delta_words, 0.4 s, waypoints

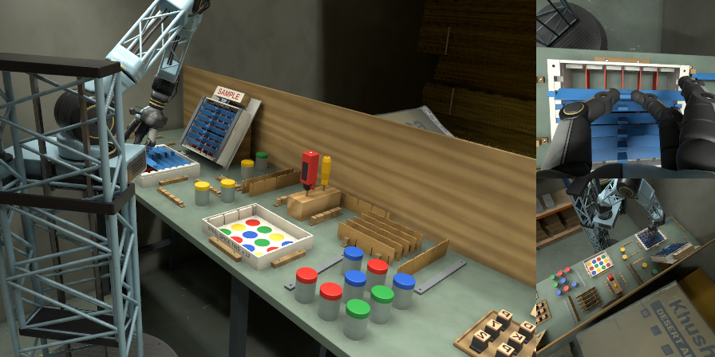R -473 570 1691, -33 93 -18, -63 -8 77, 17, tips 0 -22 176, 30 95 176, 0 18 178, -30 95 176. Base. Camera 672, 2 37 93, 100 -6 0

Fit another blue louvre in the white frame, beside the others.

R down 3 tipaway 0 close 15t500510497i500500500m500485495r500500500 B500500500
